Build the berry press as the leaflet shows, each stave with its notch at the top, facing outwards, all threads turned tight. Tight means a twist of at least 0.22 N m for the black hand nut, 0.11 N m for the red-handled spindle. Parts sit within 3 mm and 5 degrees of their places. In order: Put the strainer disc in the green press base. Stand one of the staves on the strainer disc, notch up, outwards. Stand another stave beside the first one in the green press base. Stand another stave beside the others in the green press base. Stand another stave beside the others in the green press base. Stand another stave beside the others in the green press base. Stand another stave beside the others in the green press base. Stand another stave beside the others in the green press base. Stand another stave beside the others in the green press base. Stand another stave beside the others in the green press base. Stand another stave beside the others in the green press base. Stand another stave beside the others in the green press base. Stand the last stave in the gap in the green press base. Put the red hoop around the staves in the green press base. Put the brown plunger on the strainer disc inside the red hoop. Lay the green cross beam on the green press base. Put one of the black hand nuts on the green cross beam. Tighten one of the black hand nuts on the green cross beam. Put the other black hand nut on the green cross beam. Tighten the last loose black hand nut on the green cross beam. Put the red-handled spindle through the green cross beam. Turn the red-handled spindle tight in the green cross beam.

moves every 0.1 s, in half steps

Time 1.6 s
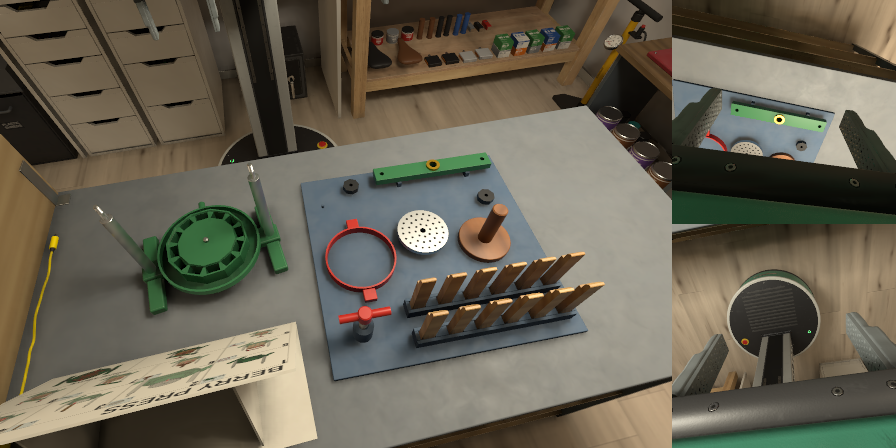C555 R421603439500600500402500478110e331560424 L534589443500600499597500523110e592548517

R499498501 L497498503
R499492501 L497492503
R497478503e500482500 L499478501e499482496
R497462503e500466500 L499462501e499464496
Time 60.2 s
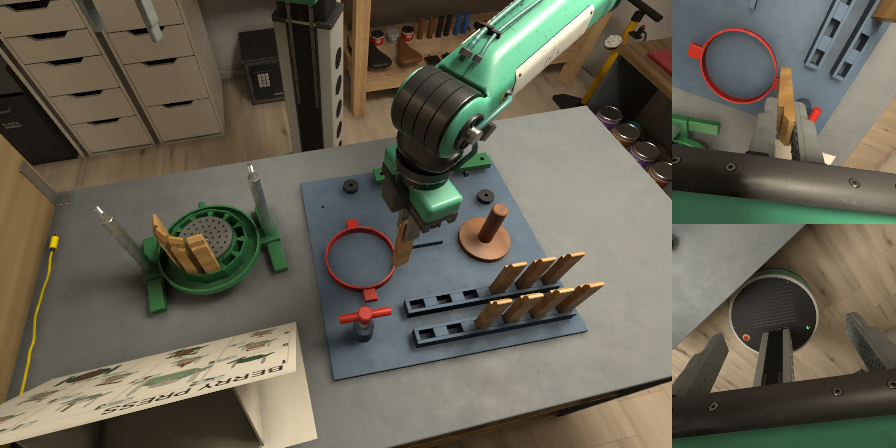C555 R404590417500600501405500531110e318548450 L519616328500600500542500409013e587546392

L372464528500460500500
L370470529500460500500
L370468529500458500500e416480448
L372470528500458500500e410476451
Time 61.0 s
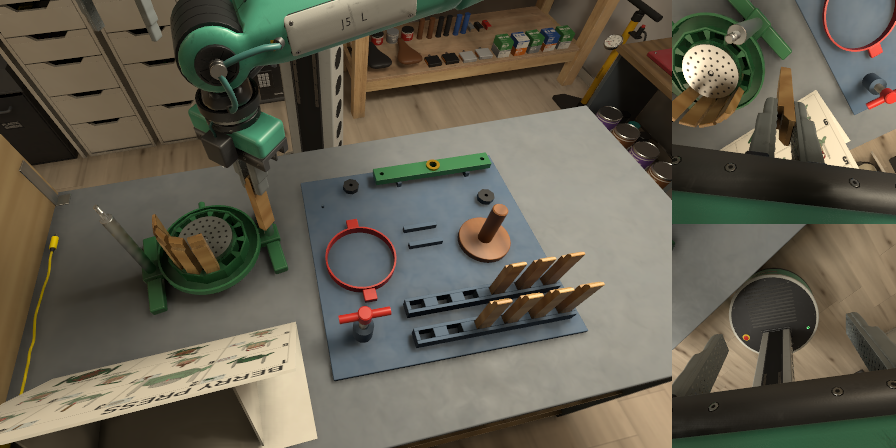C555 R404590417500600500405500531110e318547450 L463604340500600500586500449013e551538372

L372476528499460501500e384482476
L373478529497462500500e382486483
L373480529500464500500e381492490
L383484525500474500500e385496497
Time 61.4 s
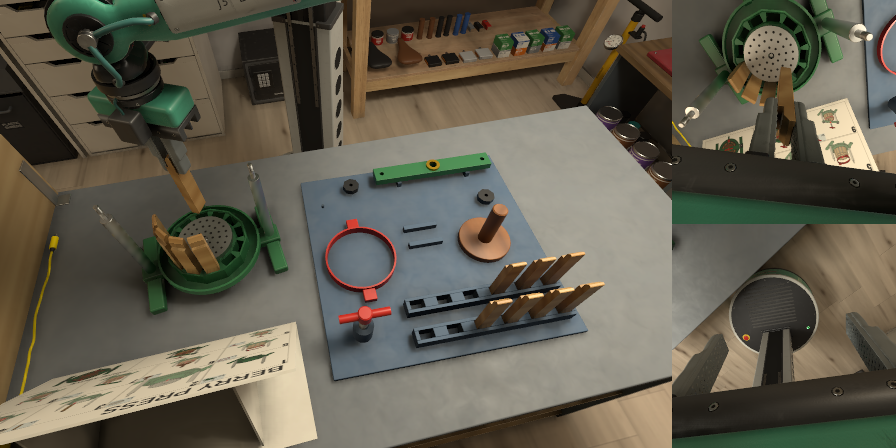C555 R404590417500600500405500531110e318547450 L435599346500600500597500476013e526534368

L397488522499484501500e400498502
L427496518499492501500
L458502512
L483502506
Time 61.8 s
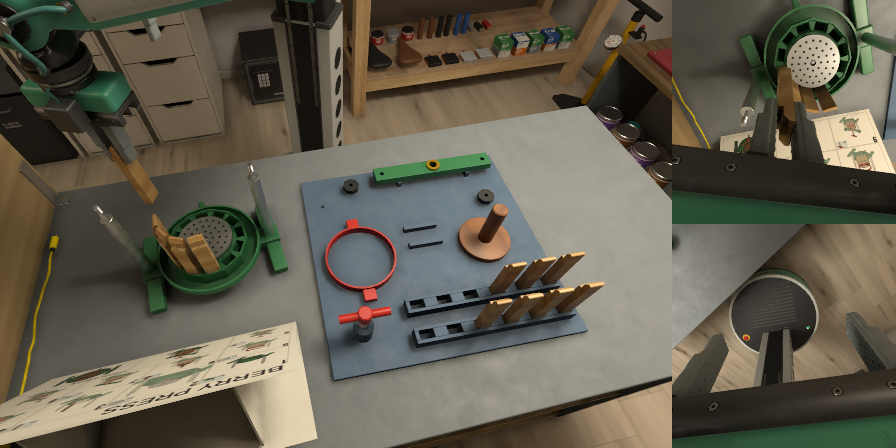C555 R403590417500600500405500531110e318547450 L418599349501600500599500484013e509534369

hold
hold
hold
hold
hold
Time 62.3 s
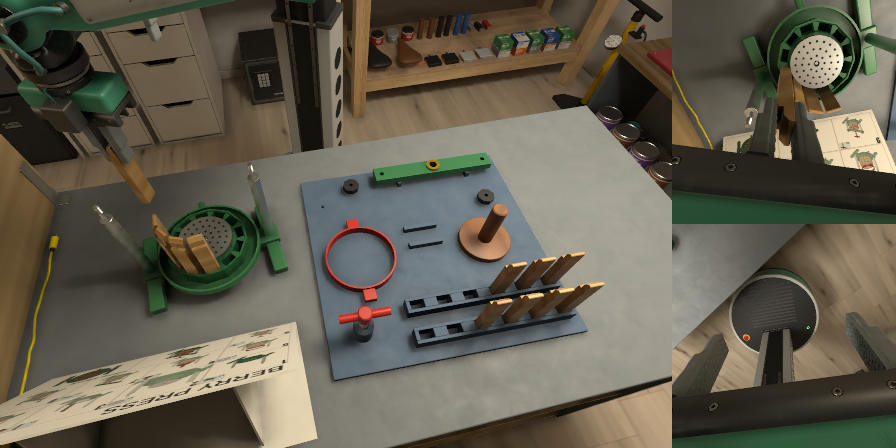C555 R404590417500600500405500531110e318547450 L417599350500600500599500483013e509534369

L504498501
L507500501
hold
L504498501
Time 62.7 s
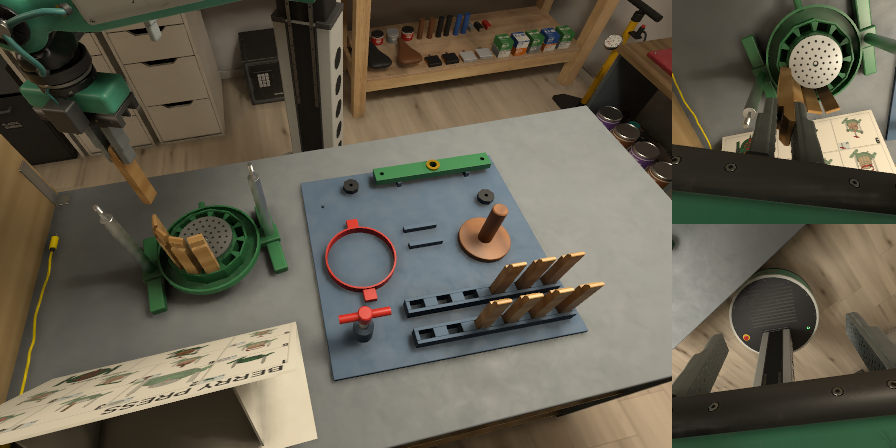C555 R404590417500600500405500531110e318547450 L418599349500600500599500483013e509534369

hold
hold
L504520501
L504546501
L503572500500500503500
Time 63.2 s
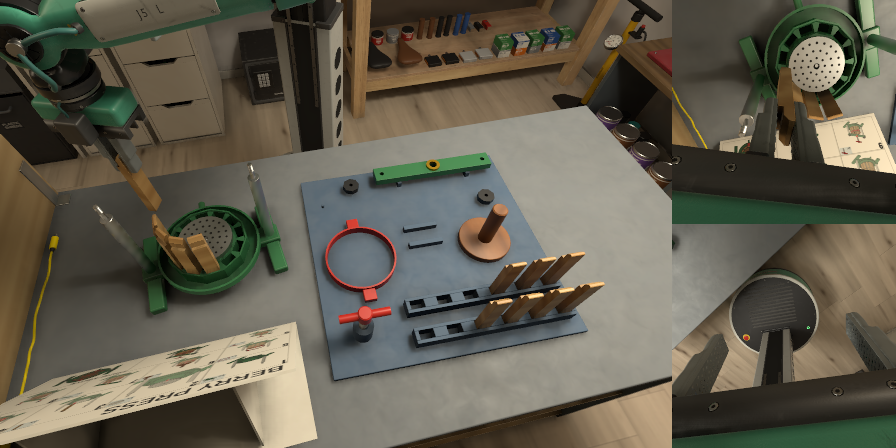C555 R404590417500600500405500531110e318547450 L418606349500600500599500483013e509537368

L501586501e496544496
L503592503e491544497
L503582503
L503566503
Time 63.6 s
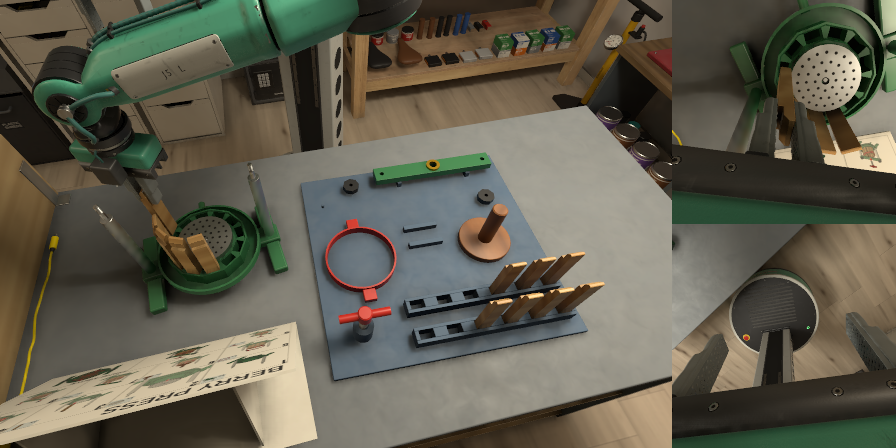C555 R404590417500600500405500531110e318547450 L418625349499600500599501483013e508547368

L503546503
L503536503
L503534503
L501532501
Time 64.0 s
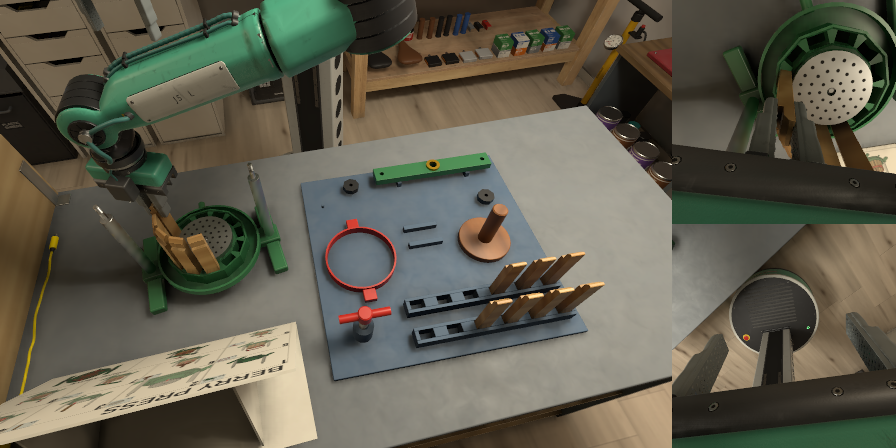C555 R404590417500600500405500531110e318547450 L418633349499600500599501483013e508552367

L501526501
L503514503
hold
hold
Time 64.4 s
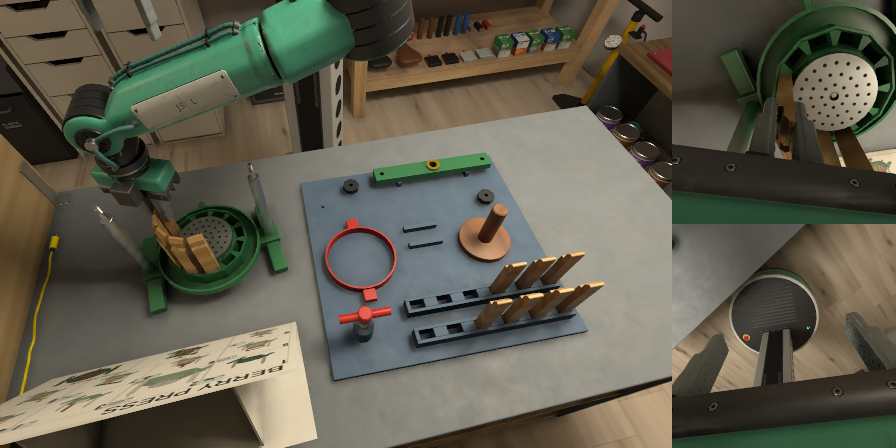C555 R404590417500600500405500531110e318547450 L418636349499600500599501483013e507555368

hold
L503500500500500500513
hold
hold
L501498501
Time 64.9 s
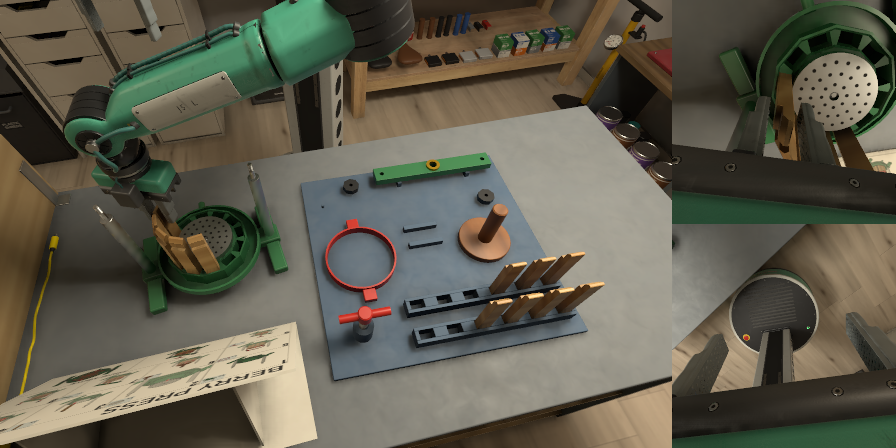C555 R404590416500600500405500531110e318547450 L418637349499600500599501483026e507555368

L500494503
L503476503e496484499
L504454501
L507436499
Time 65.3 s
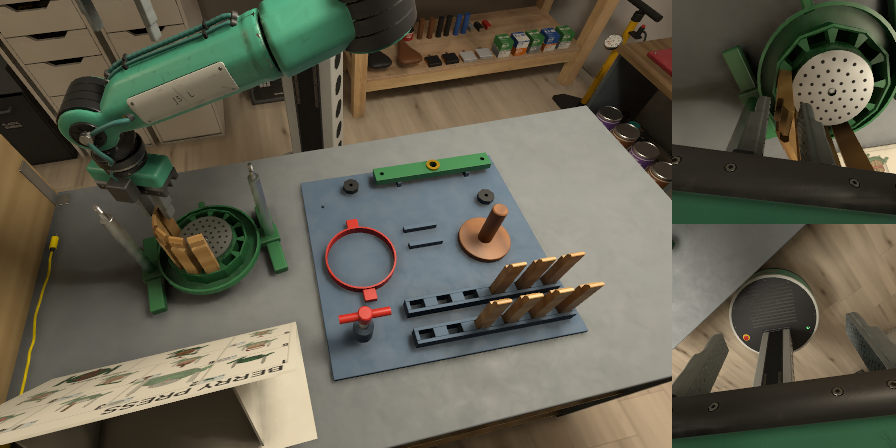C555 R404590417500600500405500531110e318547450 L418632349499600500599501483026e508551368

L517432497500502500500
L548444488500504500500
L586462478501508499508e576478497
L614478469501518501500e595484498
